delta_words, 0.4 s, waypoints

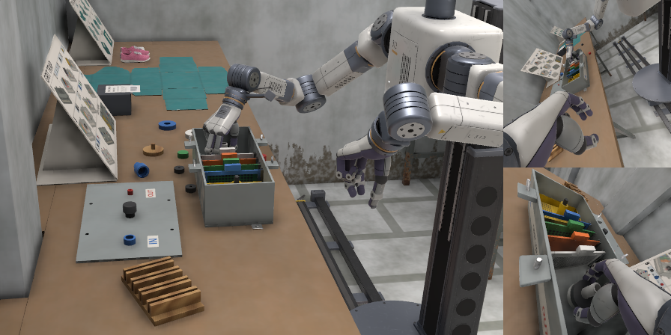R -57 703 1669, 0 100 -1, -59 0 -81, 52, tips 15 12 124, 24 79 126, 6 79 126, -10 43 56, -22 42 51. L 221 532 1100, -1 100 0, 43 0 -90, 35, tips 15 -22 125, 24 -71 125, 6 -72 126, -10 -40 66, -21 -39 59. Base. Camera 752, 1 40 92, 100 -3 0

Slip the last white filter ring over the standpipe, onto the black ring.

R right 0 tipaway 1 open 15t500494500i500510500m500508500r500498508l501497507 L right 0 tipaway 0 open 1t500500500i500499500m500500500r500500500l500500500 B500500500
